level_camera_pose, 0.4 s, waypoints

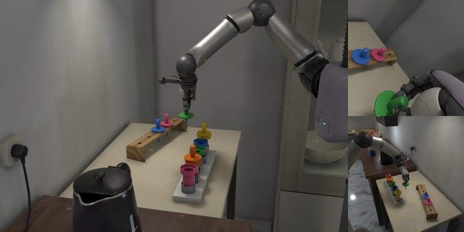R 37 455 1339, -1 100 0, 16 0 99, 11, tips 12 27 104, 20 50 105, 5 51 105, -8 35 47. Base. Camera 658, -1 34 94, 100 2 0
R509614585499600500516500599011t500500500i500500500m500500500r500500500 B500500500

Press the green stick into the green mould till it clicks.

R517615546500600500516500599000t501511496i499494498m500495498r500499501
